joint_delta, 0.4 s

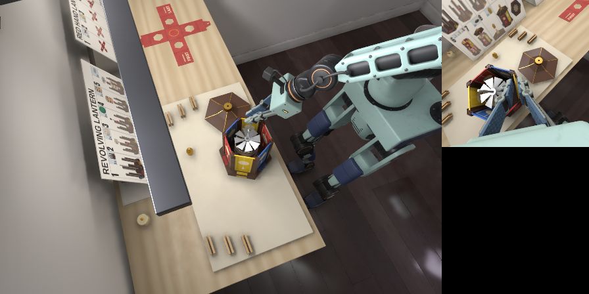R joints -73 33 -83 137 -110 -17 -34, 472 -70 180, 47 -28 -84, -51 -86 0, 13. Torso joints 405. Base. Camera 692 307 893, -12 -40 -91, -94 34 -3

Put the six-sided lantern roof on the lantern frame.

R499460476509511562472511 B500500500
